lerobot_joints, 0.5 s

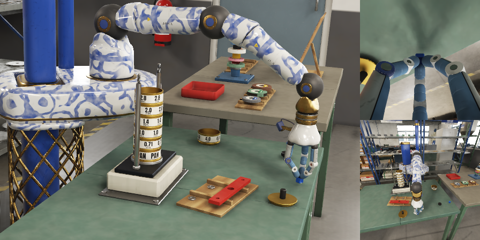R joints 42 79 -6 45 7 57 -37, 512 -435 783, 0 0 -100, 99 -16 0, 5, tips 0 -10 147, 10 7 147, -8 5 147. Torso joints 590. Base. Camera -350 -1828 1384, 32 91 -28, 95 -32 4
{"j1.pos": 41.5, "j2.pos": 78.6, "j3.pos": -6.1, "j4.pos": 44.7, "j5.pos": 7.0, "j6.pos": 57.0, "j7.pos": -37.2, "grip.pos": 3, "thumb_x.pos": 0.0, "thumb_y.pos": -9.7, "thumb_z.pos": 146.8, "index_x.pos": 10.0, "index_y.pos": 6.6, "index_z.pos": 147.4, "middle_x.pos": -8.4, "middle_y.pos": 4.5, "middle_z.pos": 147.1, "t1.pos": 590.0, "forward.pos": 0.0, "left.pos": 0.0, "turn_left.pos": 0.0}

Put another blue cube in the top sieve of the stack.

{"j1.pos": 45.2, "j2.pos": 55.2, "j3.pos": -4.5, "j4.pos": 80.1, "j5.pos": 5.0, "j6.pos": 45.0, "j7.pos": -48.8, "grip.pos": 0, "thumb_x.pos": 0.0, "thumb_y.pos": -4.8, "thumb_z.pos": 144.6, "index_x.pos": 2.3, "index_y.pos": 1.8, "index_z.pos": 143.2, "middle_x.pos": -1.0, "middle_y.pos": 0.7, "middle_z.pos": 143.0, "t1.pos": 590.1, "forward.pos": 0.0, "left.pos": 0.0, "turn_left.pos": 0.0}
